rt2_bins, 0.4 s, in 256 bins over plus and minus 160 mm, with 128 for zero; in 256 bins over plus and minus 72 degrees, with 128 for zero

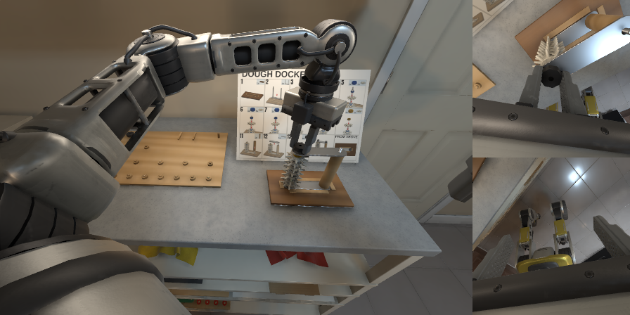R 319 -121 288, 0 0 -100, 0 -100 0, 110. L 483 122 160, 1 0 -100, -23 -97 0, 25. Base. Head 35 40. Camera 110 49 413, 63 44 -64, 57 -82 0

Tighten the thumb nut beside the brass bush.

0 128 128 128 128 128 128 0 128 129 128 128 128 48 216 128 128 128 128 128
